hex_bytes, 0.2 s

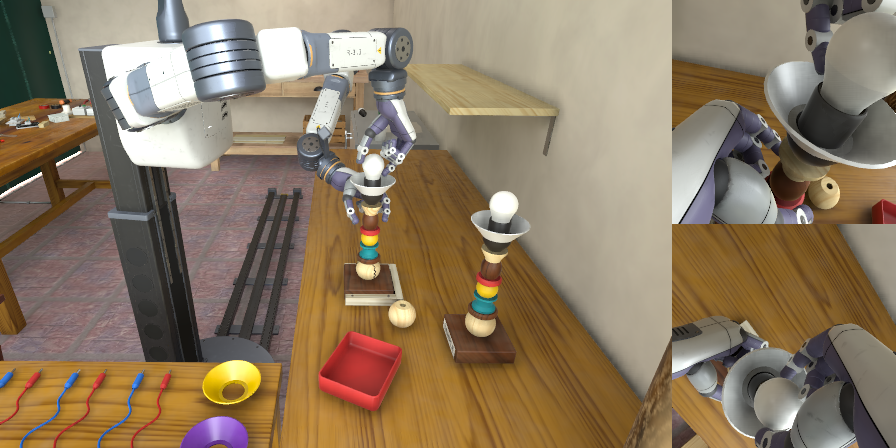R 81 286 848, -48 87 -15, 82 50 27, 31, tips 15 15 124, 15 79 125, 6 43 74, -10 40 67, -22 39 60. L 78 409 853, 15 58 -80, -98 0 -18, 32, tips 15 -14 124, 15 -79 125, 6 -44 74, -10 -40 66, -22 -39 60. Base. Camera 588, 0 45 89, 100 -1 0

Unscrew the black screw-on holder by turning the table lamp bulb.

8008008008007F97F4BFB7FF83E8008037C07F8800800800800800800800800800800800800800800800A98800800800800800800800800800800800800800800800800800800
